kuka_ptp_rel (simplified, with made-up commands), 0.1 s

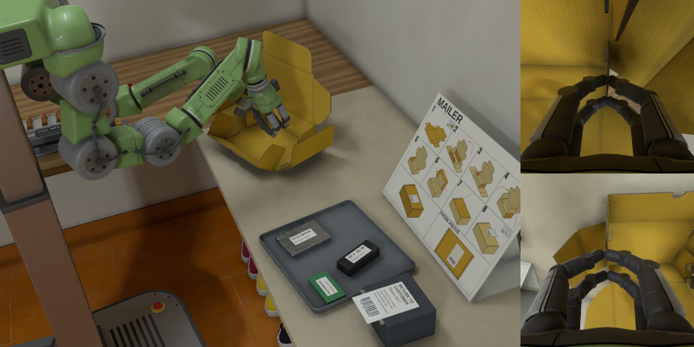R joints -13 -13 73 59 48 -131 -43, 545 -93 142, 25 6 -97, -23 97 0, 0, tips 18 -11 143, 18 3 142, -18 6 143, -18 -6 143. L joints -11 -22 57 74 10 -87 -40, 587 165 79, 60 14 -79, -23 97 -1, 0, tips 18 6 146, 18 -6 146, -18 -5 145, -18 5 145. Torso joints 702. Base. Camera -62 -1528 1134, 29 75 -59, 90 -42 -10

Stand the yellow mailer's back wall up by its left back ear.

R: GRIP(17.5)
L: SET_index({index_x -1.0, index_y 0.0, index_z -0.2})
